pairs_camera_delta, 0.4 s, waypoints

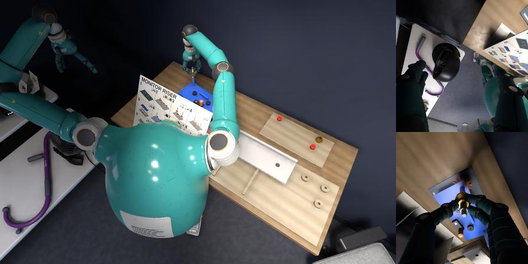R -32 -336 1256, 2 54 84, 93 -32 18, 10, tips 0 -14 144, 12 14 146, -12 13 146. L -515 -270 971, 3 54 84, 99 10 -11, 126, tips 0 75 145, 12 -74 147, -12 -74 147. Base. Camera 1876, -3 -54 -84

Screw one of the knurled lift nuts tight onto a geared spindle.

R: position x=-1 y=+1 z=+4 rotation rx=+1.4 ry=+28.0 rz=+43.3 grip=-3 thumb thumb_x=+0 thumb_y=+2 thumb_z=+0 index index_x=+0 index_y=-2 index_z=+0 middle middle_x=+0 middle_y=+0 middle_z=+1 | L: position x=+0 y=+0 z=+0 | base forward=+0 left=+0 turn_left=+0.0
